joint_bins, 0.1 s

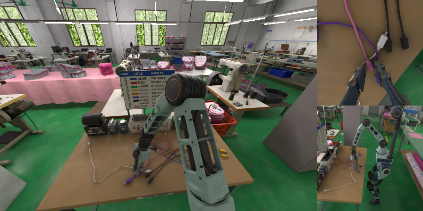R joints -2 40 22 120 12 28 -115, 364 227 29, -19 29 -94, -83 -56 0, 26. Torso joints 365. Base. Head -6 32. Camera 9 126 723, 84 -9 -53, -10 -99 0

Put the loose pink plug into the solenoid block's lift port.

128 128 128 128 128 128 128 48 128 128 128 128 128 128
